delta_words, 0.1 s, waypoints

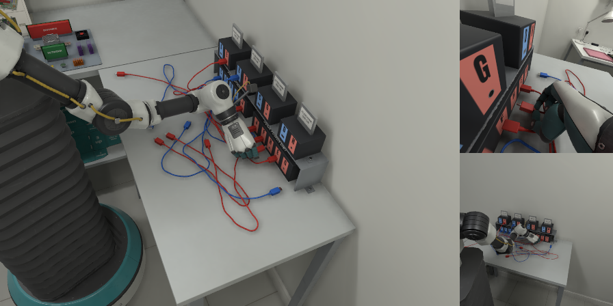R 122 810 720, 41 91 9, 30 -4 -95, 0, tips 17 37 106, 19 52 108, 6 45 63, -10 43 56, -22 42 51. Base. Camera 825, 4 75 66, 100 -6 0

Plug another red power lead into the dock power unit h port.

R right 3 down 3 near 3 cw 1 tipleft 2 open 1t502505498i501495497m500500500r500499501l500500500 B500500500
